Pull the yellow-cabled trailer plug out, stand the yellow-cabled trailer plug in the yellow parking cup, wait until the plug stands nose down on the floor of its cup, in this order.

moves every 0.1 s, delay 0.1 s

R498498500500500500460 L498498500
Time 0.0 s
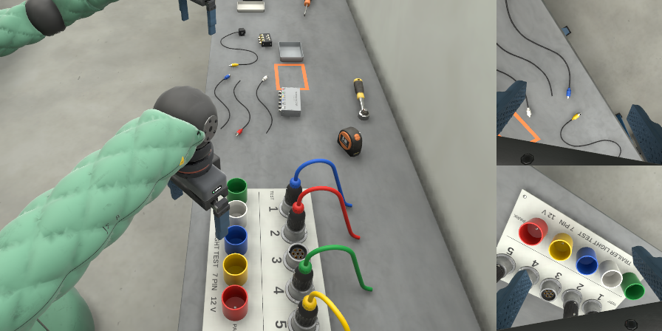C547 R479643352500600500429500570110e408590246 L465641520500600500429500570110e349637529

R501499497501502498460
R506502492502506494460
R511505486504509491460
R515507482505510489469
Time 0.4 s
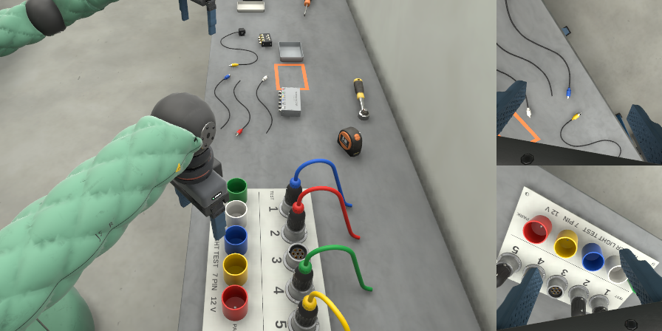C547 R482645349505600502433502575074e405590245 L465641520500600500429500570110e349637529

R518508479505512488500
R519509478505512488500
R521511477505512488500
R522511478504512488500
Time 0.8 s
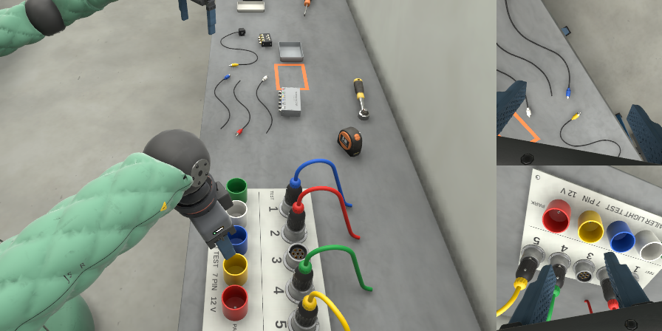C547 R489649341521597507446506584054e396589240 L465641520500600500429500570110e349637529

R523512478504512487500
R523513479505512487500 L498499500
R523514481505512487500
R524514483505512487500
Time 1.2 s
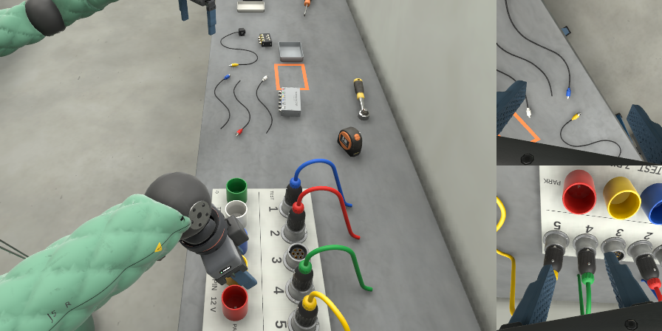C547 R501656331542590508466507594054e389589237 L465641520500600500429500570110e349637529

R525516485505512487500
R525517487505512488500
R523516490505512488500
R521514493504512487500
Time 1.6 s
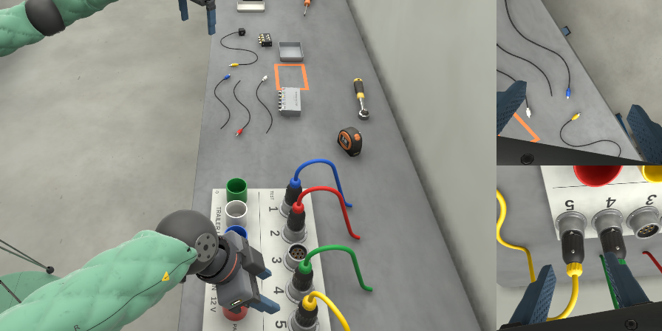C547 R512664324559581505485504599054e389590236 L465641520500600500429500570110e349637529

R516511496504511489500
R511508499503508492500
R506503500502504495500
R501500500
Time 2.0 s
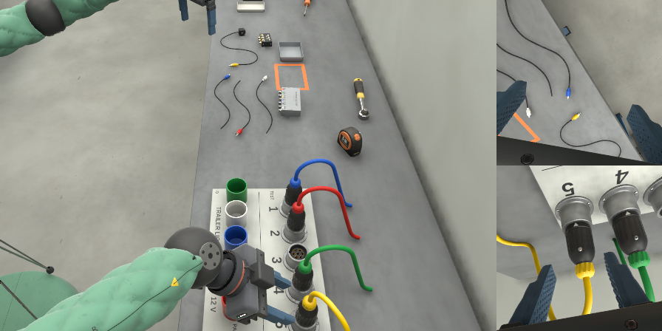C547 R519669323570571501499500600054e393594236 L465641520500600500429500570110e349637529

R499498500500501499500 L498498499
hold
hold
hold
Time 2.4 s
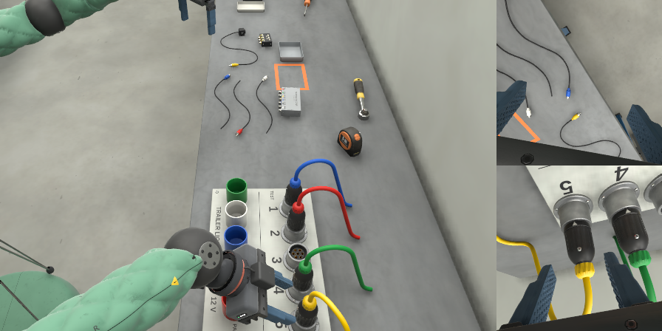C547 R520669323571571500500500600054e394595236 L465641520500600500429500570110e349637529

hold
hold
R497497499
R497496499
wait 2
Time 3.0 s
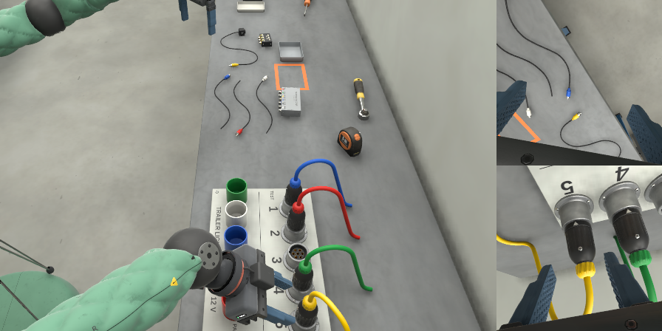C547 R519669323571571500500500600054e394595236 L465641520500600500429500570110e349637529

hold
R503505501
R508512501
R512517501
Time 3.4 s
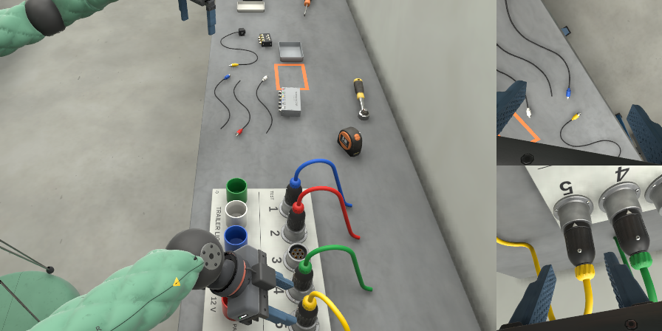C547 R521671323571571500500500600054e395596236 L465641520500600500429500570110e349637529

R514517501
R514517501 L498498500
R514515500
R510511500
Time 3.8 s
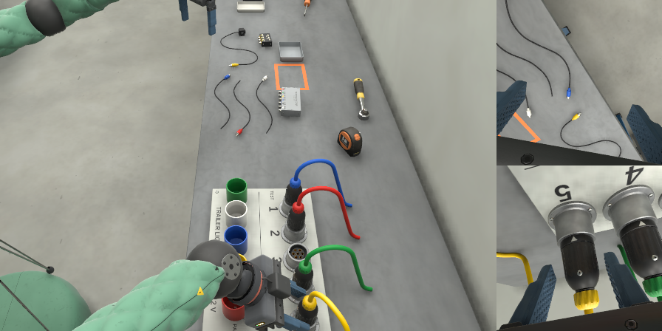C547 R527679323571571500500500600054e401601237 L465641520500600500429500570110e349637529

R506505500
R502501500
hold
hold
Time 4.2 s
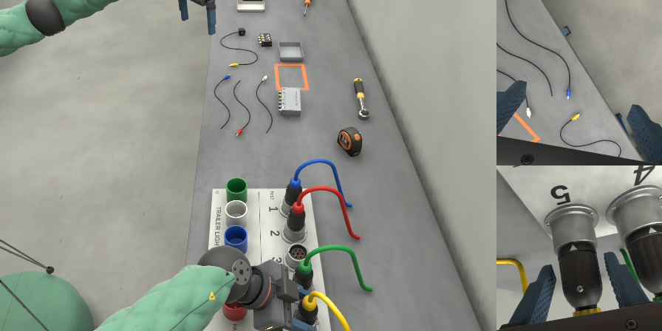C547 R530682323571571500500500600054e405603238 L465641520500600500429500570110e349637529

hold
R499498500500500500460
R499498500500500500460
R499498500500500500460
R498498500500500500460
R498498500500500500490
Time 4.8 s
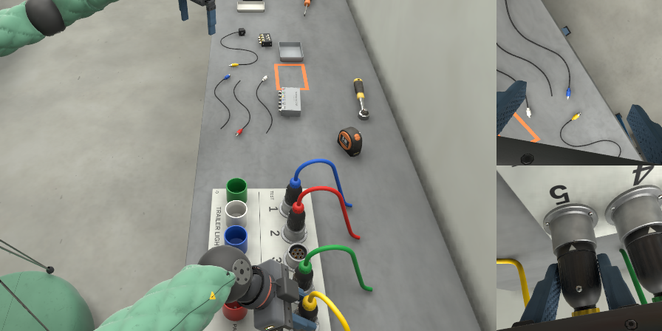C547 R530682324571571500500500600039e405603238 L465641520500600500429500570110e349637529

R498498500500500500490
R498496500500500500490
R497492500
R497482500
R498468500
R498462500
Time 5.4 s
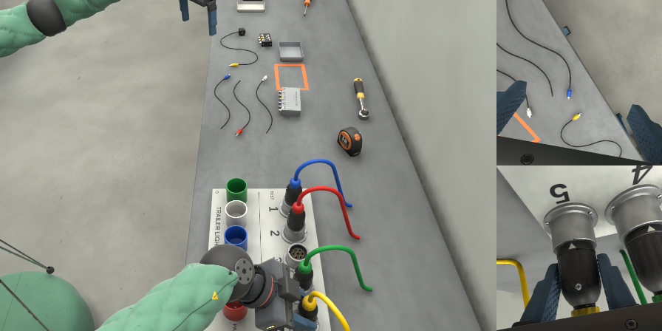C547 R531681324569572500500500600038e404603238 L466642520499600500429499570110e349637529

R496471500500500497462
hold
hold
hold
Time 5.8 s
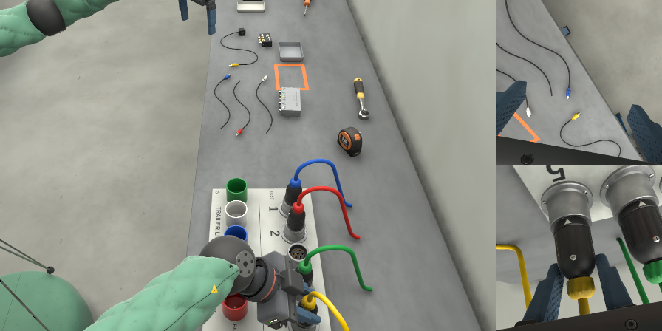C547 R531676324570571500500500600036e403601238 L465641520500600500429500570110e348637530

R497492500500500499514
R499498500500500499512
R498508500
R498521500
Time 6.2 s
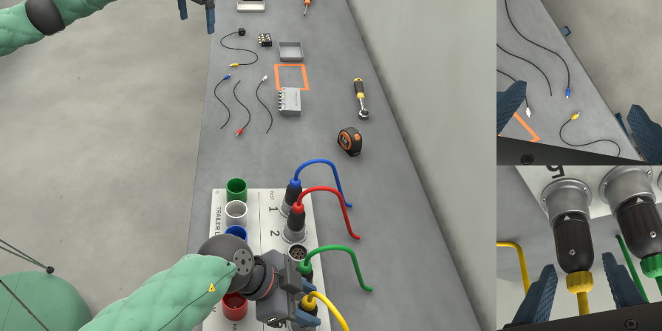C547 R531675324571571500500500600048e403601238 L464641520500600500429500570110e348637530

R499521500
R499512500
R497504499
hold
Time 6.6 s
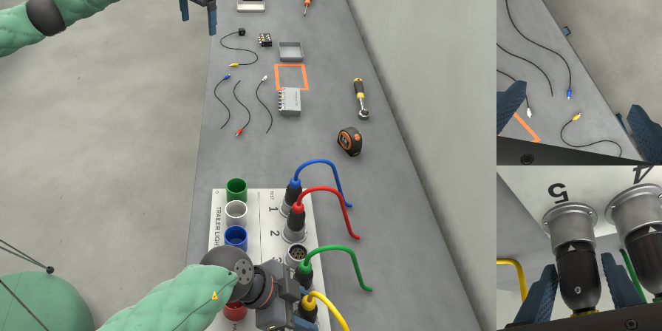C547 R531683324570571500500500600048e405603239 L465642520499600500429500570110e349637529

hold
hold
R499499500500500500460
R499499500500500500460
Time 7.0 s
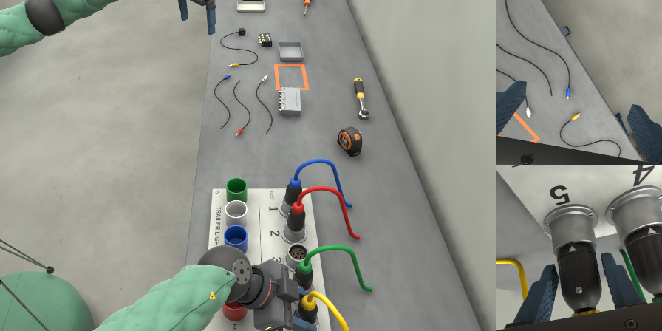C547 R530682324571571500500500600048e405603239 L465641520500600500429500570110e349637529

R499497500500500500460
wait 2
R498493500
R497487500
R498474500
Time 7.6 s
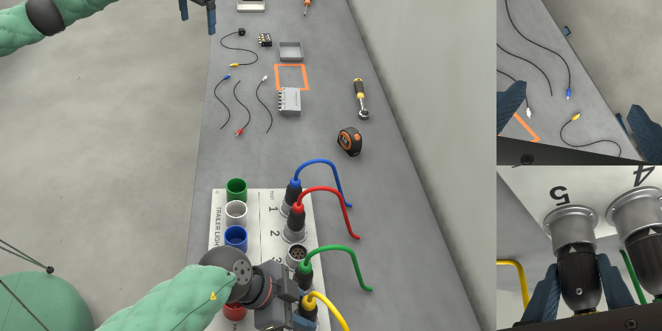C547 R530682324570571500500500600038e405603239 L465641520500600500429500570110e349637529

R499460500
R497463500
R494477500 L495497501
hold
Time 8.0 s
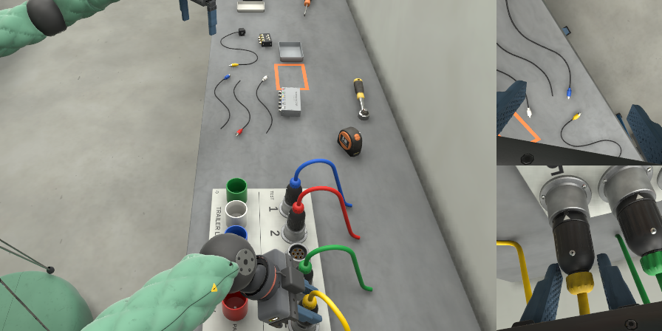C547 R531672324570571500500500600039e402600238 L465641520500600500429500570110e348637530

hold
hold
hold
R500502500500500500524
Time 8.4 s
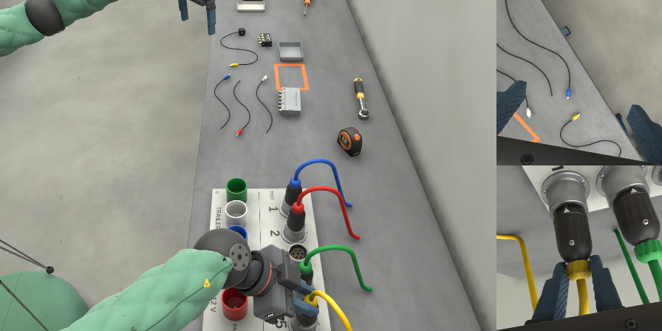C547 R530670324571570500500500600024e402600238 L465641520500600500429500570110e349637529

R499499500
R499498501
R498498500
R497507500
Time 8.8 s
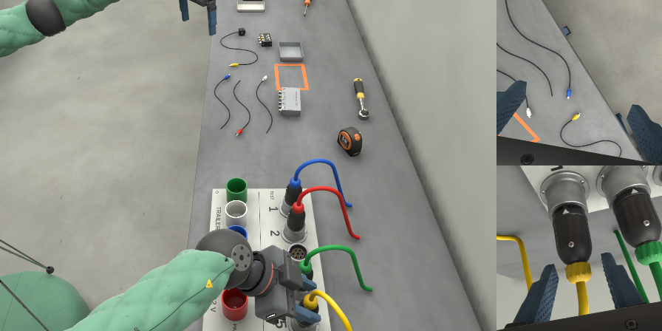C547 R531671324571571500500500600048e402600238 L465642520500600500429500570110e349637529

R498517499
R499518499
R499512500
R499505501
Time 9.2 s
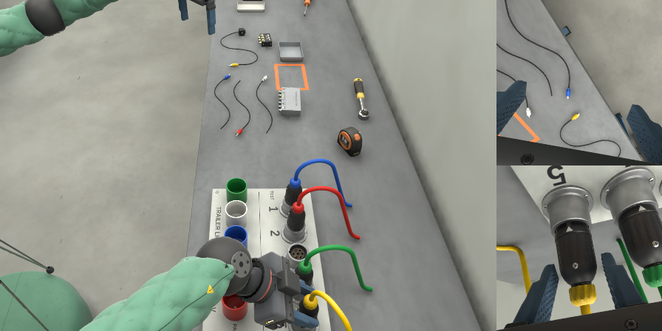C547 R530677324571571500500500600048e404602238 L465641520500600500429500570110e349637529

hold
R498497500
hold
hold
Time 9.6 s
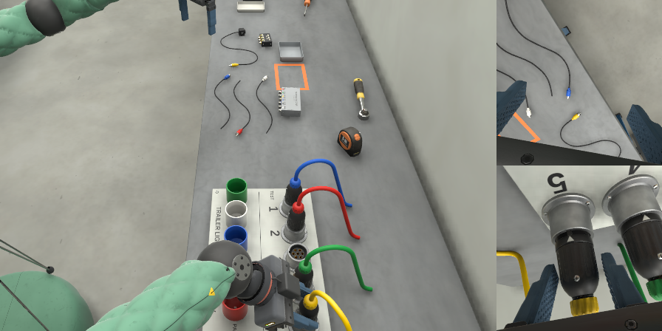C547 R531679324571571500500500600048e404602238 L465641520500600500429500570110e349637529

hold
R499498500500500500460
R499498500500500500460
R498498500500500500460
R498498500500500500460
hold
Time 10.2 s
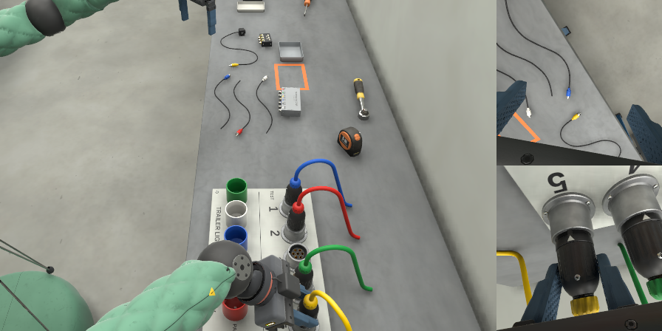C547 R531679324571571500500500600038e404602238 L465641520500600500429500570110e349637529

hold
R498497500
R497494500
R498487500
R498476500
R498470500
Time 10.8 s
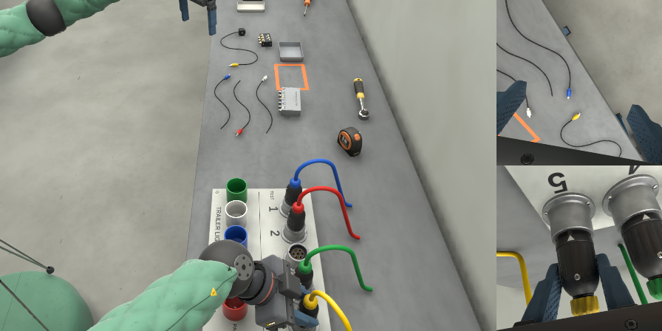C547 R531679324569572500500500600038e404602239 L465642520500600500429500570110e349637529

R497474500
hold
R500500499
R502502499
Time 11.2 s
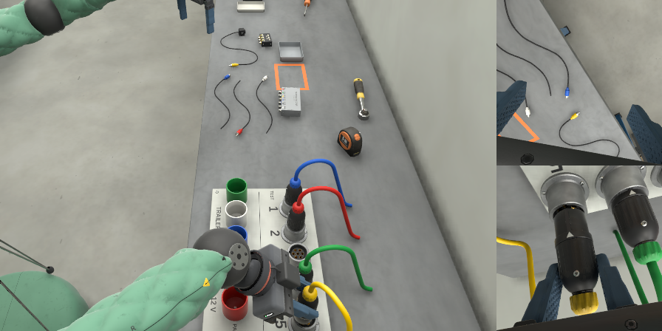C547 R530671324571571500500500600037e402600238 L464641520500600500429500570110e349637530

hold
L498498500
R498497500
hold
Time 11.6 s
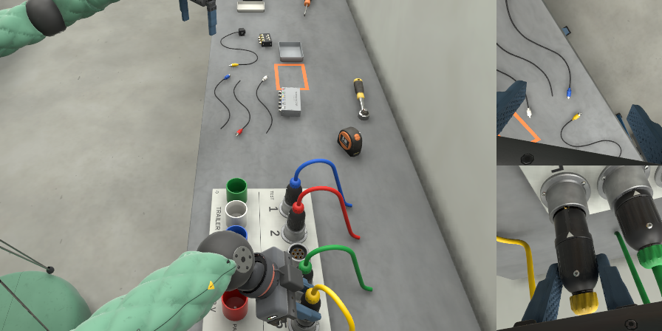C547 R531672324571571500500500600037e402600238 L465641520500600500429500570110e349637529

hold
hold
R496489502
R492480506
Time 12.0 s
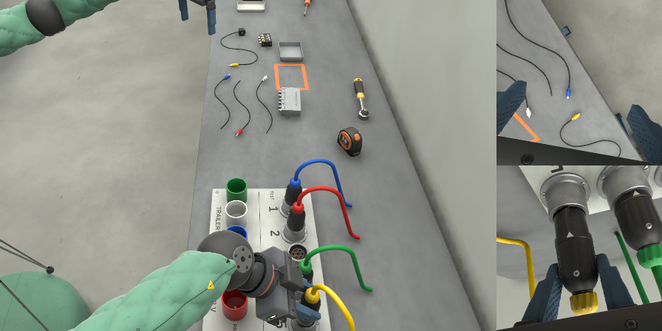C547 R531672324571571500500500600037e403600238 L465642520500600500429500570110e349637529

R482477514500500499500
R472479521
R465485525500500498500
R464490526
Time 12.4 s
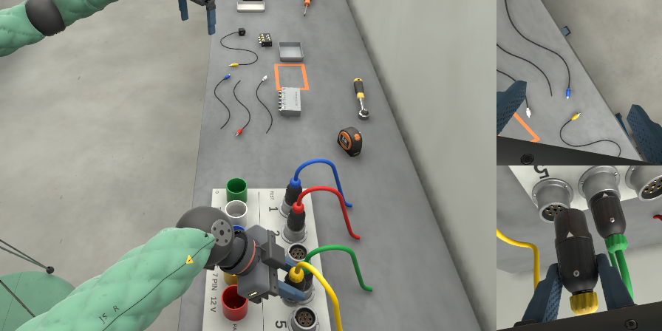C547 R522663331571570500500500600037e400598238 L465641520500600500429500570110e349637529

R463495527500500499500
R463498526500500499500
R466502524
R469504522500499499500
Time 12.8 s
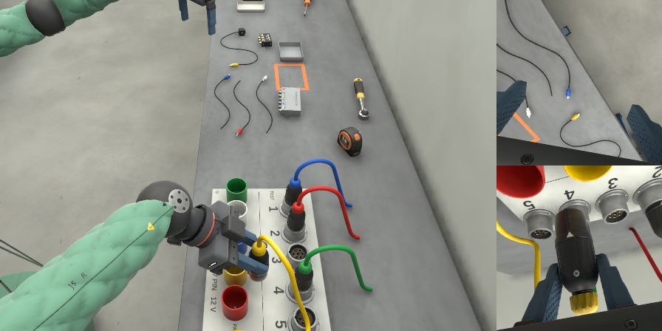C547 R506662342573569500500500600037e399597238 L465641520500600500429500570110e349637529

R477505517
R483505512500500499500
R491503506
hold
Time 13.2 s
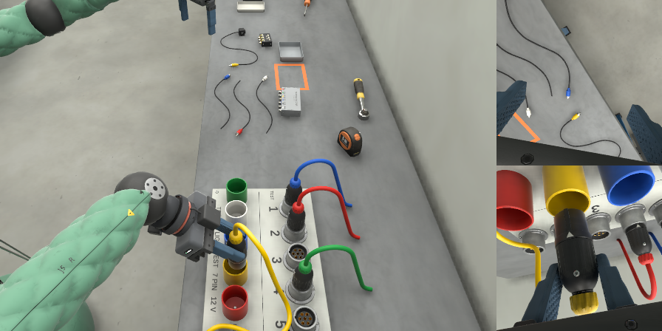C547 R498665349574568500500500600037e401599238 L465641520500600500429500570110e349637529

R498498500
hold
hold
hold
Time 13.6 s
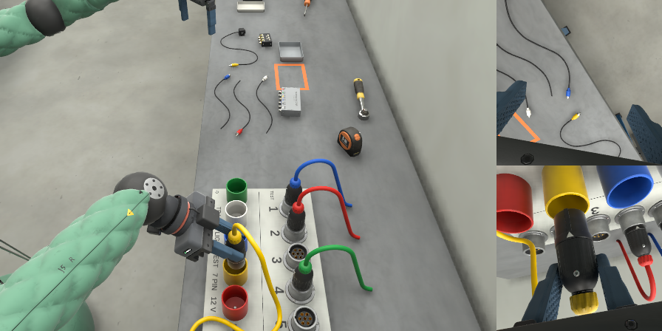C547 R497666349574568500500500600037e402599238 L465641520500600500429500570110e349637529

R498497500
hold
R498497500
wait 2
R498501500
R497506499
R497512499
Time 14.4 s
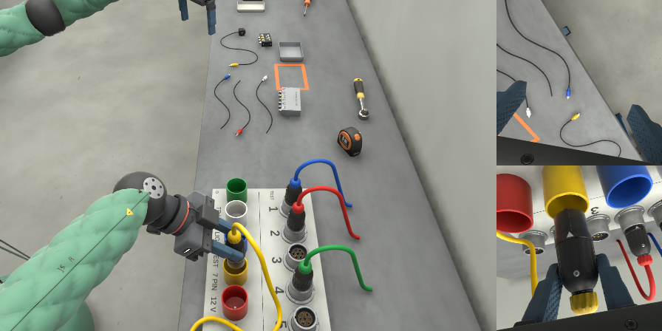C547 R497666349574568500500500600037e402599238 L465641520500600500429500570110e349637529

R498516500
R499519500
R499520500
R498516500
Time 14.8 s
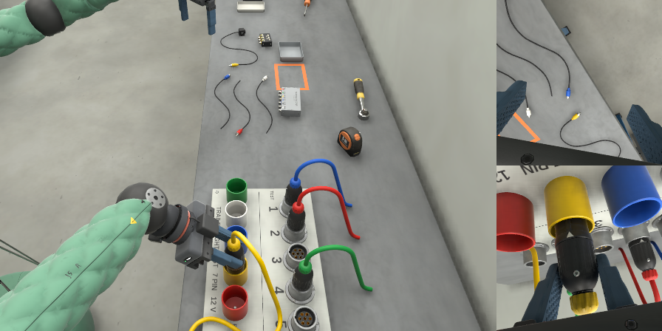C547 R497673349574568500500500600037e404601239 L465641520500600500429500570110e349637529

R498510500
R498505499
hold
R499498500
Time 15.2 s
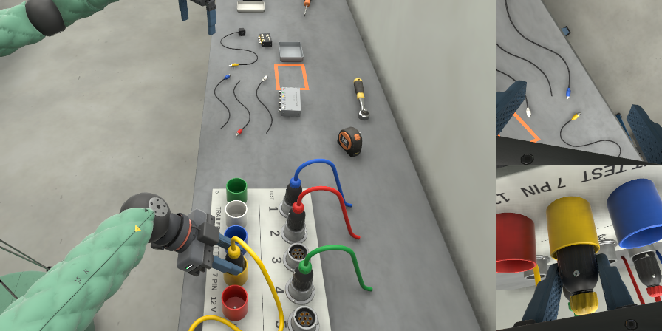C547 R497679349574568500500500600037e406603239 L465641520500600500429500570110e349637529

hold
hold
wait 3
R499498500500500500538
hold
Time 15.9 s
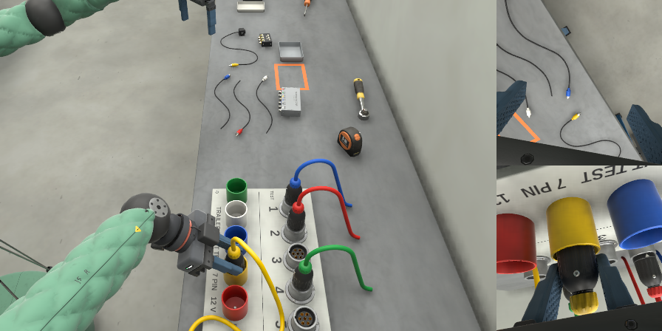C547 R497679349574568500500500600037e406603239 L465641520500600500429500570110e349637529

hold
hold
hold
hold
R494496499500500501500
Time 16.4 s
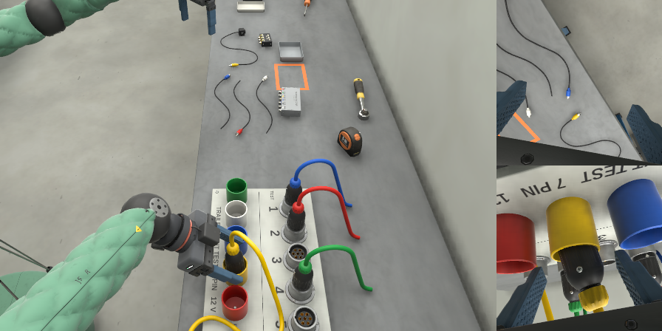C547 R497679349574568500500500600075e406603239 L465641520500600500429500570110e349637529

R486493499500500503500
R476488500500500504500
R468483500500500506500
R463479500500500508500
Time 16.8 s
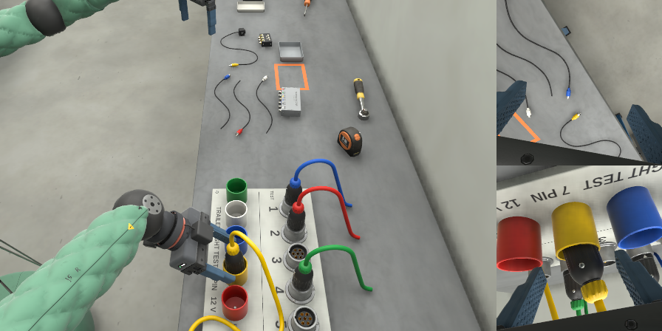C547 R493678349572570500500500600075e403600238 L465641520500600500429500570110e349637529

R462477500500500508500
R466478500500500508500
R472481500500500508500
R483487500500500506500
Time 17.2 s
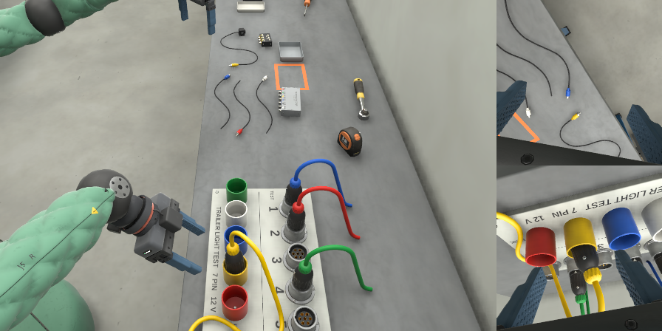C547 R476668349563578500500500600075e393593236 L465641520500600500429500570110e349637529

R492494500500500503500
hold
R499498500
hold
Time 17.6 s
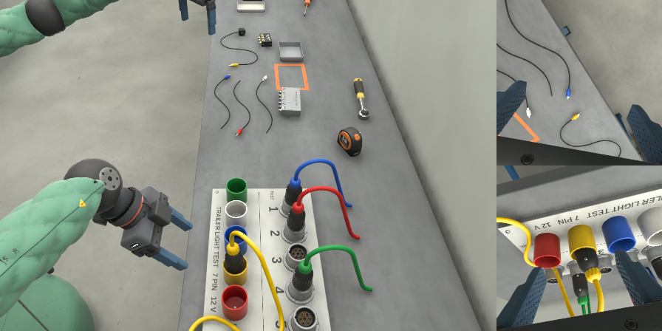C547 R472665349558581500500500600075e390592236 L465641520500600500429500570110e349637529

hold
hold
hold
hold
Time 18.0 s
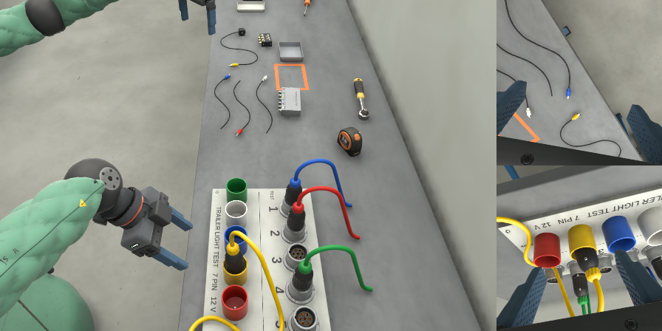C547 R472665349558582500500500600075e390592236 L465641520500600500429500570110e349637529

hold
hold
hold
hold
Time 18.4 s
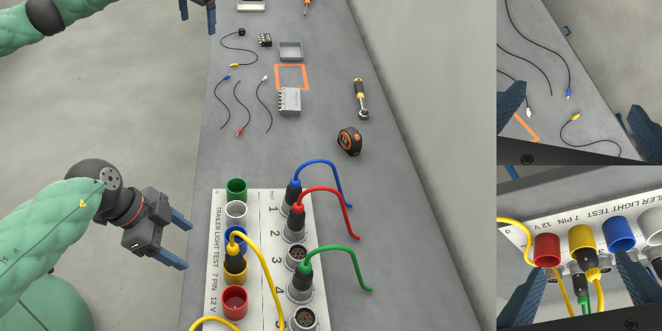C547 R472665349558582500500500600075e390592236 L465641520500600500429500570110e349637529

hold
hold
hold
hold
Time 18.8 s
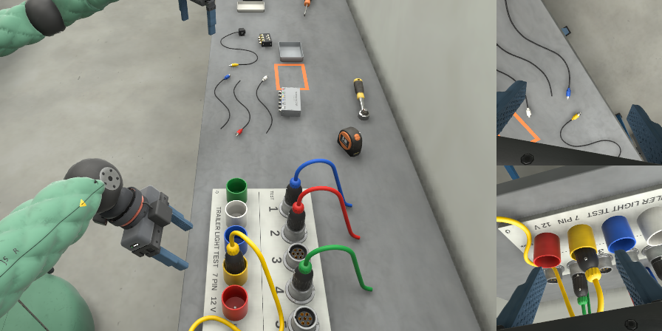C547 R472665349558582500500500600075e390592236 L465641520500600500429500570110e349637529

hold
hold
hold
hold
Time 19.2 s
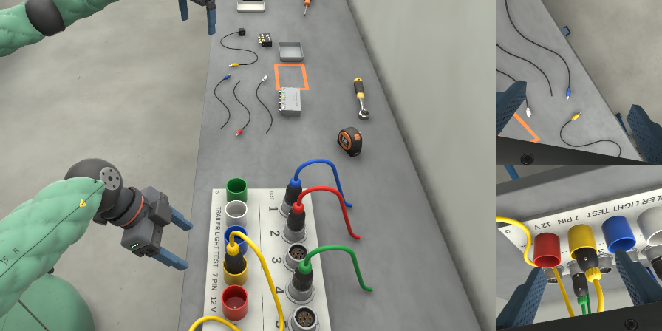C547 R472665349558582500500500600075e390592236 L465641520500600500429500570110e349637529

hold
hold
hold
hold
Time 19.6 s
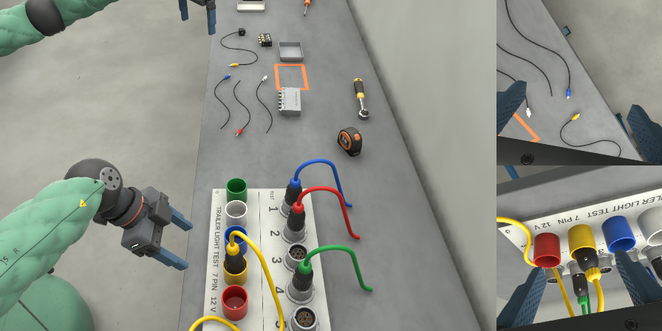C547 R472665349558582500500500600075e390592236 L465641520500600500429500570110e349637529

done
